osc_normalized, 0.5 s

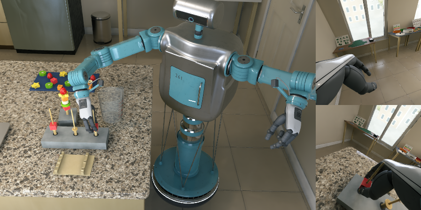R 617 -165 93, -16 21 -97, 79 61 0, 22, tips 15 27 124, 21 63 126, 4 64 125. L 456 509 291, 34 -37 -87, -73 -68 0, 14, tips 15 -27 124, 15 -67 125, 7 -44 74. Base. Camera 1266 604 991, -65 -44 -62, -59 81 4

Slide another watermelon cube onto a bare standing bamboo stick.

[0.000, 0.000, 0.067, 0.000, 0.000, 0.000, 0.32, -0.001, -0.067, 0.007, 0.001, 0.068, 0.007, -0.001, 0.056, 0.001, 0.000, 0.000, 0.000, 0.000, 0.000, 0.000, 0.70, 0.000, 0.000, 0.000, 0.000, 0.000, 0.000, 0.000, 0.000, 0.000, 0.000, 0.000, 0.000]
